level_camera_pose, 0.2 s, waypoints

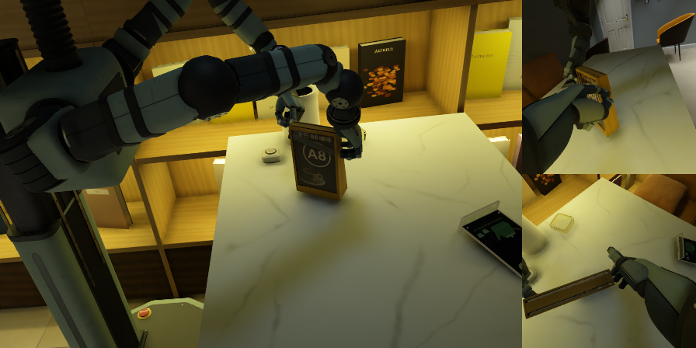R 94 490 860, -56 70 43, 82 55 18, 0, tips 54 80 67, 20 69 88, 4 71 93, -11 66 89. L -13 503 975, -41 82 -40, -63 6 77, 0, tips 28 -66 79, 24 -89 103, 4 -34 54, -9 -31 49. Camera 659, -6 54 84, 99 12 0
R523622465444570543582555518000t500500500i500500500m500500500r500500500 L497626494459582460437506577000t500500500i500500500m500500500r500500500

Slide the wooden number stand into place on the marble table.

R522623462443570544582554520000t500501499i500496500 L496626490459582460436506577000i500492497
